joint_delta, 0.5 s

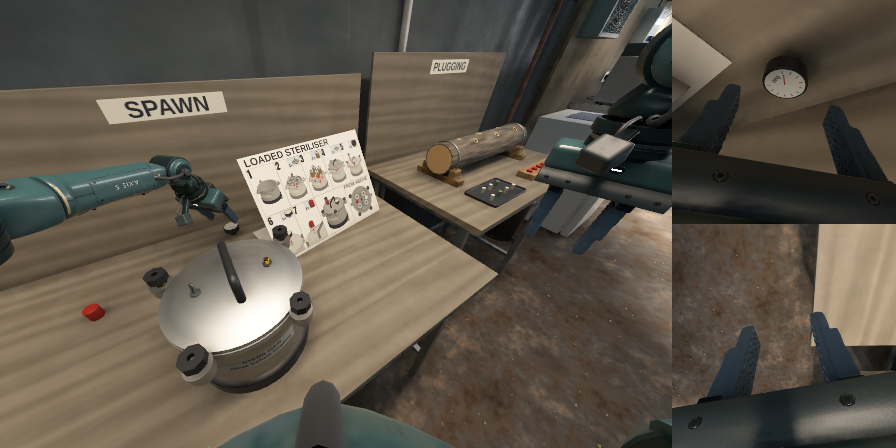R joints 131 73 -102 117 -67 108 94, 344 -330 270, 0 0 -100, 74 67 0, 44. L joints 96 37 -111 55 -76 53 1, 683 311 82, 41 -12 -91, 26 96 0, 71. Torso joints 293. Base. Camera 116 -4 475, 80 -4 -61, -5 -100 0

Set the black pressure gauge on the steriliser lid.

L428441521387521473443496 B500500500
